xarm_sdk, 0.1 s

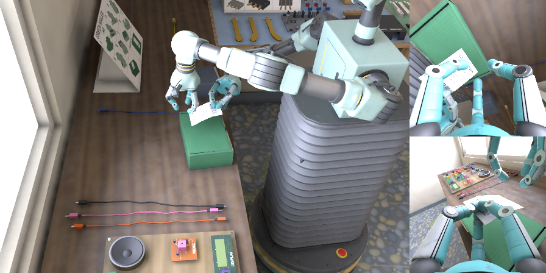R 477 -23 963, 52 84 -14, 59 -47 -66, 0, tips 0 -5 147, 6 4 146, -7 5 147. L 591 -15 980, 2 0 -100, 100 4 2, 38, tips 0 27 147, 23 -13 146, -24 -14 146. Base. Camera 720 1084 1892, -13 -71 -69, -99 15 3
right.set_servo_cartesian([476.6, -22.6, 962.7, -101.9, -47.9, -22.8])
right.set_gripper_position(0)
right.move_thumb(0.0, -5.2, 146.5)
right.move_index(6.4, 3.7, 146.0)
right.move_middle(-6.7, 5.0, 147.4)
left.set_servo_cartesian([591.0, -15.1, 980.0, 178.8, -0.2, 92.4])
left.set_gripper_position(225)
left.move_thumb(0.0, 26.7, 146.7)
left.move_index(22.8, -13.4, 146.2)
left.move_middle(-23.6, -13.6, 146.1)
base.move(0.0, 0.0, 0.0)

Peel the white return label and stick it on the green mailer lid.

right.set_servo_cartesian([476.5, -22.9, 956.2, -102.4, -47.1, -22.7])
right.move_thumb(0.0, 6.6, 139.7)
right.move_index(-6.6, -4.2, 137.0)
right.move_middle(8.1, -5.5, 137.7)
left.set_servo_cartesian([588.6, -15.0, 973.8, 178.9, -0.2, 92.4])
left.set_gripper_position(227)
left.move_thumb(0.0, 26.9, 146.8)
left.move_index(23.2, -13.6, 146.0)
left.move_middle(-23.3, -13.6, 146.3)
